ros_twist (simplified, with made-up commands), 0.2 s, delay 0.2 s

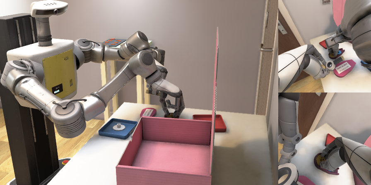R 695 -51 27, 0 0 -100, 98 22 0, 14, tips 16 36 135, 25 67 136, 7 66 136, -11 43 71. L 593 19 81, 2 -40 -92, -100 -5 0, 3, tips 16 -37 134, 17 -64 135, 7 -48 67, -11 -47 60. Base. Camera 1103 -1160 551, -41 84 -35, 90 43 -3

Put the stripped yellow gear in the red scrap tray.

right_twist: {linear: {x: 0.000, y: 0.000, z: 0.000}, angular: {x: 0.00, y: 0.00, z: 0.00}}
right_gripper: {position: 0.000}
right_thumb: {thumb_x: -0.003, thumb_y: -0.003, thumb_z: -0.004}
right_index: {index_x: 0.001, index_y: 0.003, index_z: -0.003}
right_middle: {middle_x: 0.000, middle_y: 0.001, middle_z: -0.003}
right_ring: {ring_x: 0.000, ring_y: 0.000, ring_z: 0.000}
left_twist: {linear: {x: 0.000, y: 0.000, z: 0.000}, angular: {x: 0.00, y: 0.00, z: 0.00}}
left_gripper: {position: 0.000}
left_thumb: {thumb_x: 0.000, thumb_y: 0.000, thumb_z: 0.000}
left_index: {index_x: 0.000, index_y: 0.000, index_z: 0.000}
left_middle: {middle_x: 0.000, middle_y: 0.000, middle_z: 0.000}
left_ring: {ring_x: 0.000, ring_y: 0.000, ring_z: 0.000}
cmd_vel: {linear: {x: 0.000, y: 0.000}, angular: {z: 0.00}}
